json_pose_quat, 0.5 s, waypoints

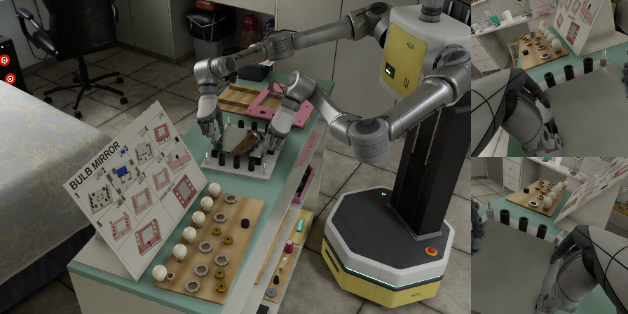R 779 -18 861, -25 18 -95, 57 82 1, 39, tips 12 13 134, 15 87 135, 7 47 77, -11 43 68. L 641 82 860, 28 -15 -95, -52 -86 -1, 31, tips 13 -18 134, 16 -84 136, 7 -47 80, -11 -43 71. Base. Camera 1080 1280 1740, -22 -78 -59, -96 27 -1
{"right": {"position": [0.779, -0.018, 0.861], "rotation": [0.145, -0.294, -0.943, -0.050], "gripper": 0.039, "thumb": [0.012, 0.013, 0.134], "index": [0.015, 0.087, 0.135], "middle": [0.007, 0.047, 0.077], "ring": [-0.011, 0.043, 0.068]}, "left": {"position": [0.641, 0.082, 0.860], "rotation": [0.038, 0.951, -0.265, 0.156], "gripper": 0.031, "thumb": [0.013, -0.018, 0.134], "index": [0.016, -0.084, 0.136], "middle": [0.007, -0.047, 0.080], "ring": [-0.011, -0.043, 0.071]}, "base": [0.000, 0.000, 0.000]}

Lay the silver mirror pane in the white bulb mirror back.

{"right": {"position": [0.776, -0.016, 0.855], "rotation": [0.147, -0.293, -0.943, -0.050], "gripper": 0.036, "thumb": [0.012, 0.015, 0.134], "index": [0.016, 0.086, 0.136], "middle": [0.007, 0.047, 0.076]}, "left": {"position": [0.643, 0.080, 0.856], "rotation": [0.038, 0.951, -0.265, 0.155], "gripper": 0.029, "thumb": [0.013, -0.019, 0.134], "index": [0.017, -0.083, 0.136]}}
